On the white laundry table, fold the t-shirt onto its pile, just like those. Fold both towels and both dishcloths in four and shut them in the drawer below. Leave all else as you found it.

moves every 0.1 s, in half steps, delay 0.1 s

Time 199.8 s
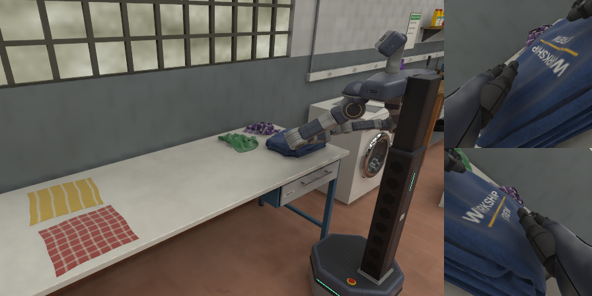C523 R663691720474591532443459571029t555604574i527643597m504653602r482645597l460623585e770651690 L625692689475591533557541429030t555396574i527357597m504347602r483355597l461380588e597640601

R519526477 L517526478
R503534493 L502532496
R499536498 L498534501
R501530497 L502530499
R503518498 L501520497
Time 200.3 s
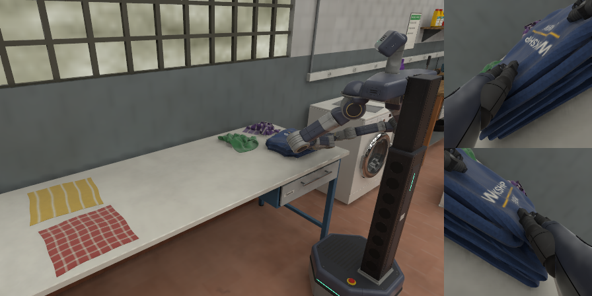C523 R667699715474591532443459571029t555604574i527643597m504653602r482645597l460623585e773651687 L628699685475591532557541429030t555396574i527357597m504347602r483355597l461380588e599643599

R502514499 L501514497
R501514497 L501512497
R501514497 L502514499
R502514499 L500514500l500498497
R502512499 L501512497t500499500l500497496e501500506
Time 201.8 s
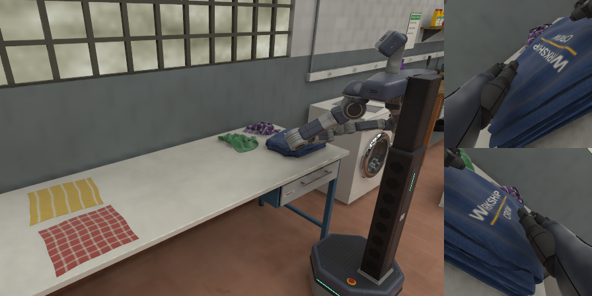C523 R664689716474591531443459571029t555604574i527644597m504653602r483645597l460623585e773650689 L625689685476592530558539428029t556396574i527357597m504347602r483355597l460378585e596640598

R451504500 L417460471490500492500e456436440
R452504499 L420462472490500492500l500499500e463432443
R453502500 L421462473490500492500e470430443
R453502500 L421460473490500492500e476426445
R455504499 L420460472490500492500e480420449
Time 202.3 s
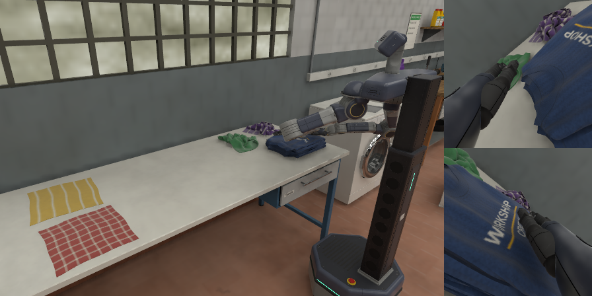C523 R651691717475592531443460571029t555604574i527644597m504653602r483645597l460623585e760657687 L602678677483596521560527425029t555396574i527357597m504347602r483355597l460377585e586622583

R455504499 L420460472490500492500l500500499e487418456
R453502500 L420462472490500492500e492416460
R460510503 L424464476489500490500l500501500e495412477
R474526507 L431464486486498488500l500500501
R486526508 L450470495488498491500
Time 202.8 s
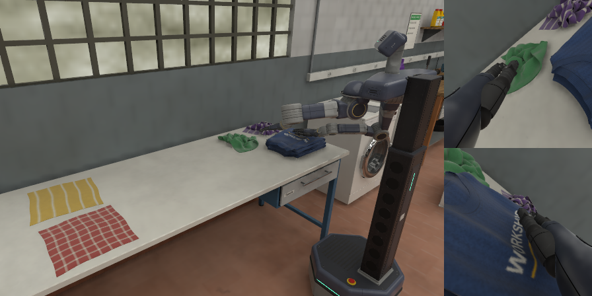C523 R638693717475592531442460571029t555604574i527644597m504653602r483645597l460623585e747661686 L580668670491599511562514423029t555396574i527357597m504347602r482355597l460377585e582598571

R497514507 L481484500495500496500
Ll500500499
Ll500499498
hold
R502498499 Ll500499498
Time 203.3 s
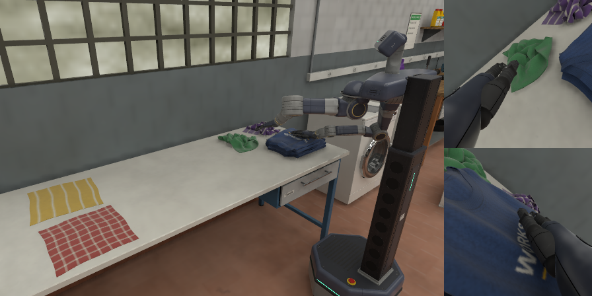C523 R637696718474591532443459571029t555604574i527644597m504653602r483645597l460623585e745661686 L576665669495600507562509422029t555396574i527357597m504347602r482355597l460378586e582590572

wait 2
Ll500498498
L503498501
hold
Ll499498498
R500502500 L499498498497500499500
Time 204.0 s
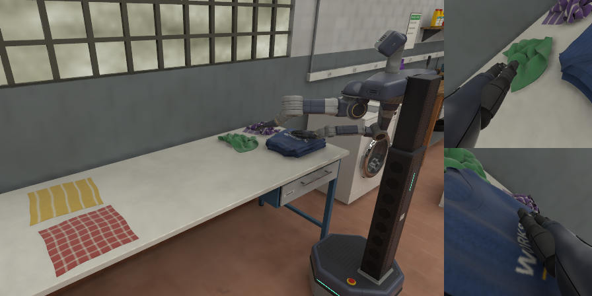C523 R637696718474591532443459571029t555604574i527644597m504653602r483645597l460623585e745661686 L576666670495600507562509422029t555396574i527357597m504347602r482355597l460377585e582590572

R494516506 L474486495491500494500
R490530511 L452474494487500489500e503444517
R492528507 L464476499l500499498e504456514
R498518501
R501514497 L502496499500500500500
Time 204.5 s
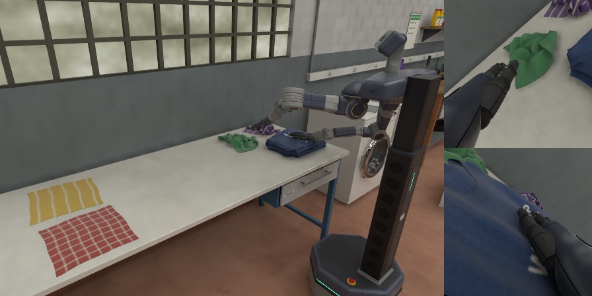C523 R635701720475591532443459571029t555604574i527644597m504653602r482645597l460623585e743661686 L569662669500600500563500422029t556396574i527357597m504347602r482355597l460377585e583581574

R502512499 L503498498l500499499
R503496505
R503478512m501499501
R504468518i500499500 Ll500498498
R506466517
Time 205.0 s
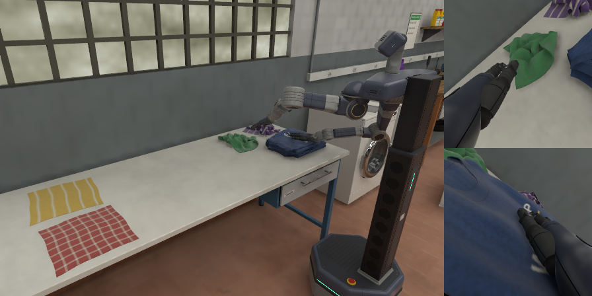C523 R635701721474591532443459571030t555604574i527644597m504653602r482645597l460623585e743661687 L568662669500600500563500422029t556396574i527357597m504347602r482355597l460377585e583581574

R505464516e500486523 L503498498
R506466517
R511482533
R518496552
R522502559
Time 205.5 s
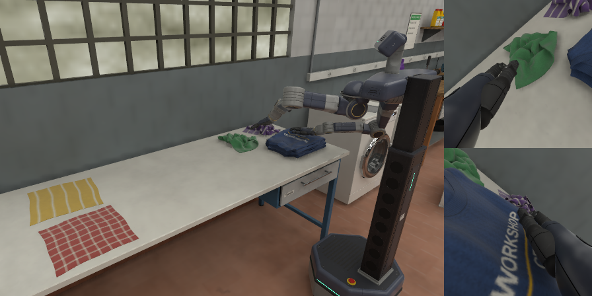C523 R636693727474591532443459571029t555604574i527643596m505653602r482645597l460623585e744658691 L568662669500600500563500422029t556396574i527357597m504347602r482355597l460376585e583581574

R524504558
R521502557e513482525
R521502553e510480524
R515508533
R507514512
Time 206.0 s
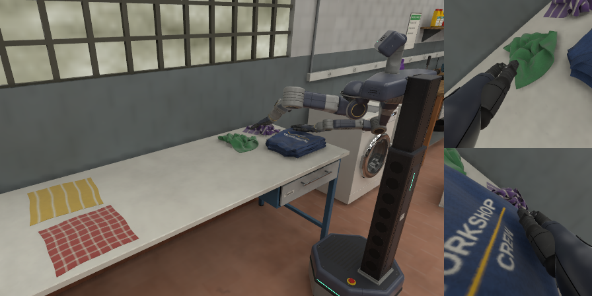C523 R642694744475591531443459571029t555604574i527643596m505653602r482645597l460623585e749654697 L569662669500600500563500422029t556396574i527357597m504347602r482355597l460376585e583581574

R503518501
R503516498
R503516498
R504518500
R503518501
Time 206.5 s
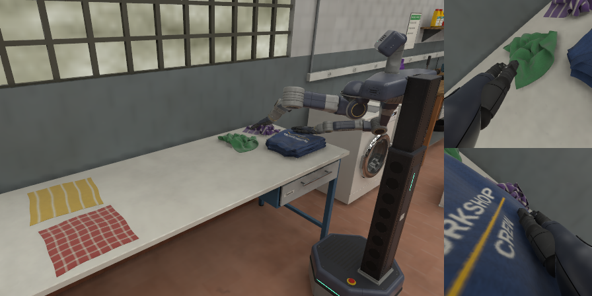C523 R643699745474591532443459571029t555604574i527643596m505653602r482645597l460623585e749655695 L569662669500600500563500422029t556396574i527357597m504347602r482355597l460376585e583581574

R504516502
R504516500i500500501
R503512498m499500500
R499486494
R493456488e499488522
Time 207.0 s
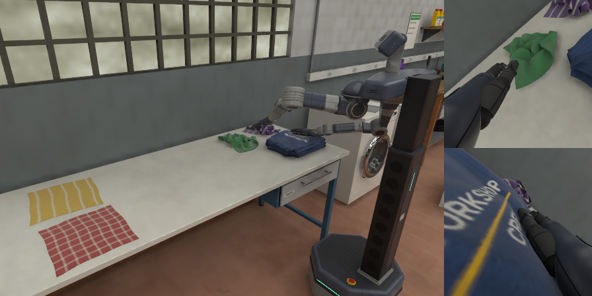C523 R643703745474591532443459571030t555604574i527644596m505654601r482645597l460623585e748657693 L569662669500600500563500422029t556396574i527357597m504347602r482355597l460376585e583581574

R490440483e498482527
R490436480e494484525
R490436480e492484521
R490436483e488484523
R490436483e486484523
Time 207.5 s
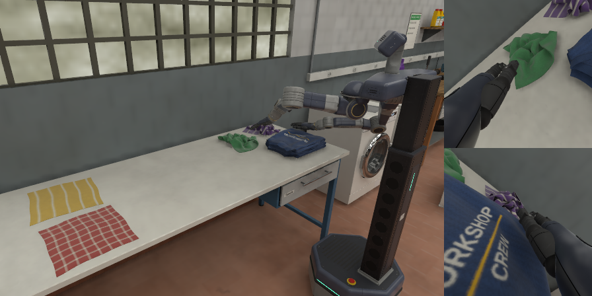C523 R640688741474591532443459571029t555604574i527643597m504653602r482645597l460623585e748653698 L569662669500600500563500422029t556396574i527357597m504347602r482355597l460376585e583581574

R491442485e485484521
R495464489
R500488496
hold
hold
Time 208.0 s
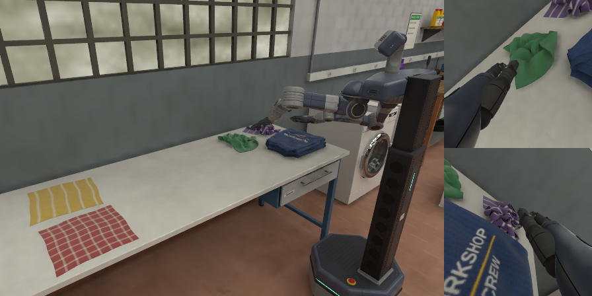C523 R638677738474591532443459571029t555604574i527643597m504653602r482645597l460623585e745651702 L568662669500600500563500422029t556396574i527357597m504347602r482355597l460376585e583581574

hold
hold
hold
R503500501
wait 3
R521468508491500494500 L532484514
R538438517482500485500 L561470526e497500525
R545428520480500482500 L572462533e494512529
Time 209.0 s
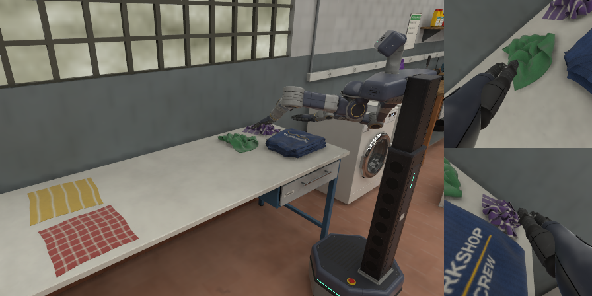C523 R641672740478594527442465573029t555604574i527643597m504653602r482645597l460623585e746649704 L573660671500600500563500422029t556396574i527357597m504347602r482355597l460376585e583580575

R544430518480500482500 L572464533e495504534
R542428519478500483500 L569466533e498490546
R542430519478500483500 L568466531
R541430517478500483500 L570464530e498506546
R539436514481500484500 L566466528e499514548
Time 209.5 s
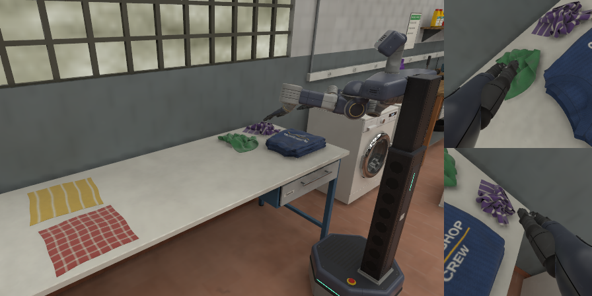C523 R653654744494600508438490578029t555604574i527643597m504653602r482645597l460623585e747633716 L592650680500600500563501422029t556396574i527357597m504347602r482355597l460376585e582580585

R523460507488500491500 L541480517
R508486502
R502498499499500498500
hold
hold
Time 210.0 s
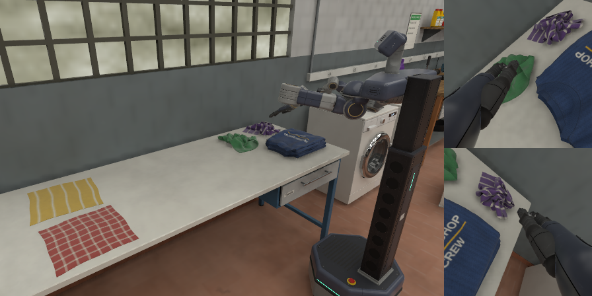C523 R657647746500600500437500578029t555604574i527643597m504653602r482645597l460623585e747626720 L599647683500600500563500422029t556396574i527357597m504347602r482355597l460376585e582581592

hold
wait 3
Lt503502501i500501502l499499498
Lt519519511i498508509m500506506r500502502
Lt521548530i496522520m500517514r502511510l501502502
Lt499575543i495531523m500533519r504524518l505507508
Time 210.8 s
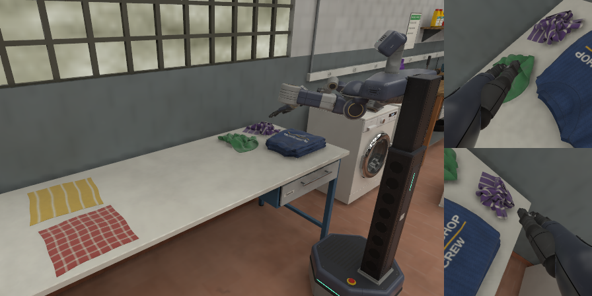C523 R657647746500600500437500578029t555604574i527643597m504653602r482645597l460623585e747626720 L599647683500600500563500422032t562401577i526359600m504348604r482356598l460377585e582581591

Lt456589539i497523516m500533516r504530519l509514513
Lt446569520i498517508m500528508r503521511l509514512
Lt459540504r501515506l506510508
Lt483519497
Lt491507498l502501501
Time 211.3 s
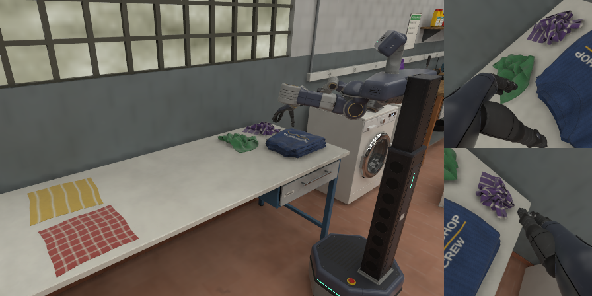C523 R657647746500600500437500578029t555604574i527643597m504653602r482645597l460623585e747626720 L599647683500600500563500422096t526505625i521396625m504392625r487389620l470394601e582581591

Rt503498501i500498502 Lt493503499
Rt519481512i498491510m500494507r500498502l500500501
Rt521452530i497481518m500479517r502489510l501498503 Lt498500500
Rt500425544i496473520m500471518r503481516l505491510
Rt456411538i496474516m500463514r504475517l509485514
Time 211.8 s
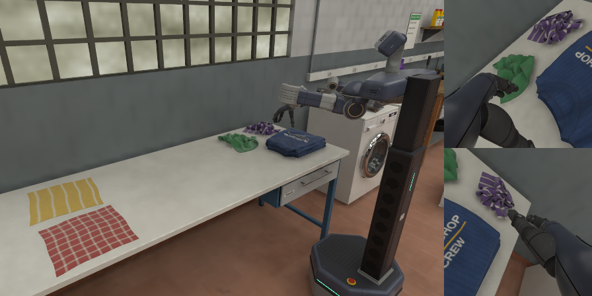C523 R657647746500600500437500578040t573585587i525634607m504645610r483641601l461623586e747626720 L599647683500600500563500422096t515512623i521398625m504394625r487393621l472395602e582581591

Rt446430520i497482509m500473507r503475514l510485513
Rt459460504r502482508l507489508
Rt481482497i500496502r501490504l503496503
Rm500499501l501499501
Rt494497499 Le498510501
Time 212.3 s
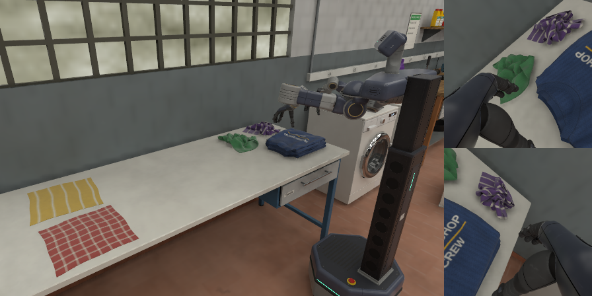C523 R657647746500600500437500578096t521491624i521607624m504607625r487608621l471604602e747626720 L599647683500600500563500422096t515512623i521398625m504394625r487393621l472395602e582581591

Le496524498
Le495528496
hold
hold
hold
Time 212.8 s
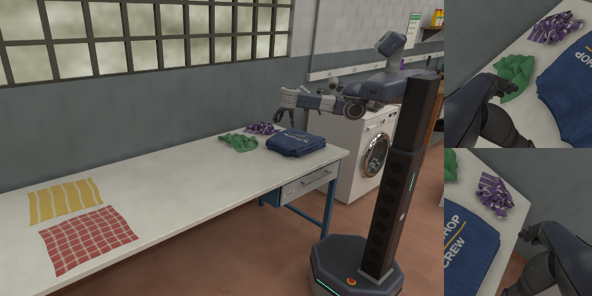C523 R657647746500600500437500578096t515488623i521606624m504607625r488607622l472605602e747626721 L599647683500600500563500422096t515512623i521398625m504394625r487393621l472395602e581585591

hold
B503503500
B510511500
B519520500
B528529500
B535536500
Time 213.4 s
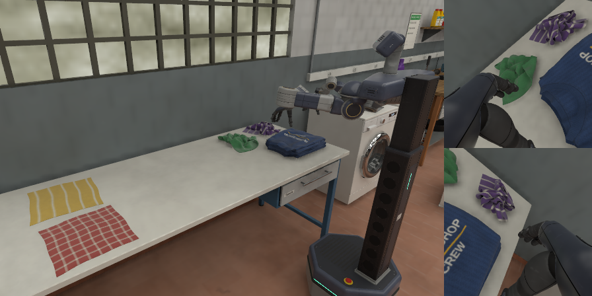C523 R653646746500600500437500578096t515488623i521606624m504607625r488607622l472605602e740626721 L594646684499600500562501422096t515512623i521398625m504394625r487393621l472395602e575585592

B540541500
B542544500
B542544499
B541542499
B538539500
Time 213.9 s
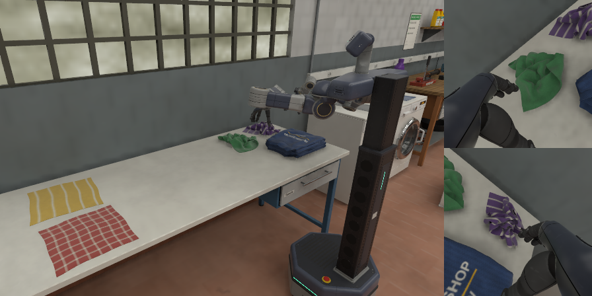C523 R620647749500600500437500578096t515488623i521606624m504607625r488607622l472605602e709626724 L561647687500600500562500422096t515512623i521398625m504394625r487393621l472395602e544585595

B532534500
B525526500
B516517500
R511496498 B507508500
hold
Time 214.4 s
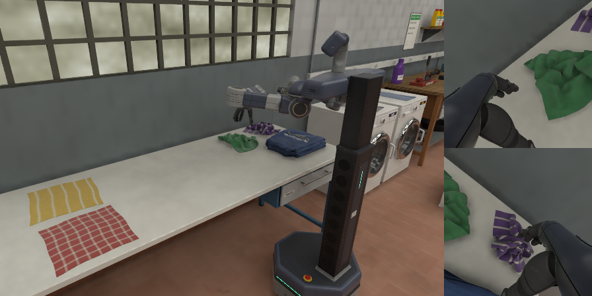C523 R596647751501600500437501578096t515488623i521606624m504607625r488607622l472605602e687626726 L537647689501600500563500422096t515512623i521398625m504394625r487393621l472395602e521585596

hold
hold
hold
hold
hold
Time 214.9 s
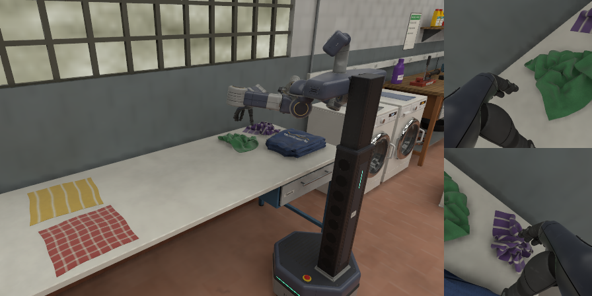C523 R597647751500600500438500578096t515488623i521606624m504607625r488607622l472605602e686626726 L538647689500600500562500422096t515512623i521398625m504394625r487393621l472395602e520585597

hold
hold
hold
hold
B503506500
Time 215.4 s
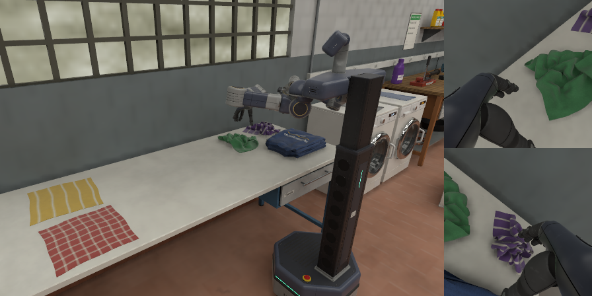C523 R597646751500600500438500578096t515488623i521606624m504607625r488607622l472605602e686626726 L538647689500600500562500422096t515512623i521398625m504394625r487393621l472395602e520585597

B510519500
B517533501
B521541501
B522541501
B519535501
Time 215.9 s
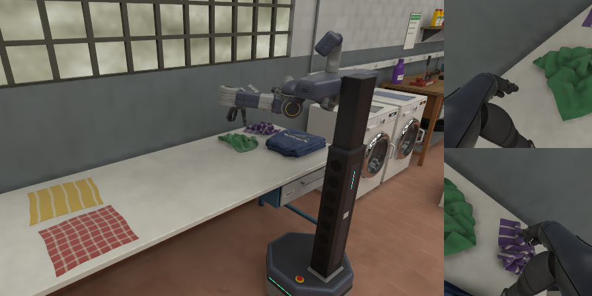C523 R583647749500600500437500578096t515488623i521606624m504607625r488607622l472605602e671626723 L524647686500600500563500422096t515512623i521398625m504394625r487393621l472395602e507585593

B512523500
hold
hold
hold
hold
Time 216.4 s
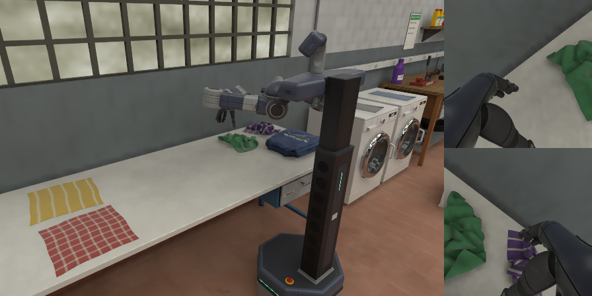C523 R571646746500600500437500578096t515488623i521606624m504607625r488607622l472605602e661626721 L513647683500600500563500422096t515512623i521398625m504394625r487393621l472395602e495585592

hold
hold
hold
hold
hold
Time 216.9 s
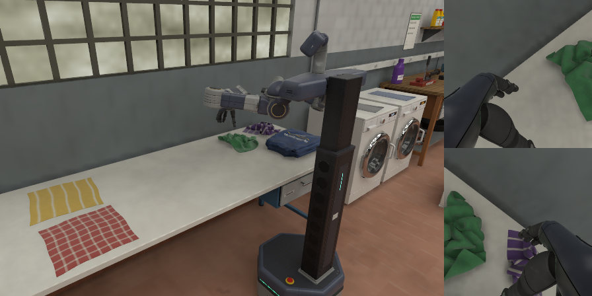C523 R570647746500600500437500578096t515488623i521606624m504607625r488607622l472605602e660626721 L512647684500600500563500422096t515512623i521398625m504394625r487393621l472395602e495585592

hold
R491506496497486495500r500496500l500497502 L509510506500510500500t500499500i500498499m500501500r500503500l500502501
R481512495497474490500t500507502i500496501m500498500r500494500l500496503 L514522515500520500500t500493502i500501501m500503501r500507500l500505503
R479514496495470489500t500503501i500497501m500496500r500498500l500498501 L516526518500522500500t500498501m500504501r500504500l500502501
R481514495495470489500t500507501i500493501m500491500r500496500l500498501 L519524519503522501500t500493502i500499500m500502501r500504500l500503502
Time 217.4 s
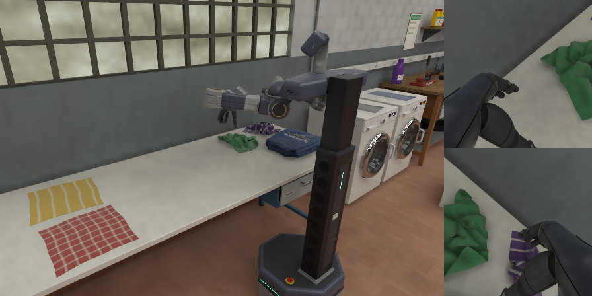C523 R569648746504600498430504571096t515489623i521605625m504606625r488603622l472602604e659625722 L514649685500600500557500418096t515510624i521399626m504395625r487397621l472398603e495587592

R481514495495470489500t499505500i500494500m500490500r500496500l500495503 L522522517503522501500t500483502i500505501m500504500r500503500
R482514494495468489500t499508500i500491500r500492500 L519522516500522500500t500496500i500504500m500506500r500506500l500504502
R481514495495468489500t500504500i500496500m500495500r500496500l500494503 L518522517500524500500m500509499r500506500e500510512
R481514495495470489500t500507500i500495500m500495500r500493500 L518524517502524499500t500504498i500504499r500506500l500503501e502512515
R480514494494470490500t500504500i500495500m500495500r500496500 L518524517503522501500t500498499i500502499m500505500r500505500l500504502e501516513
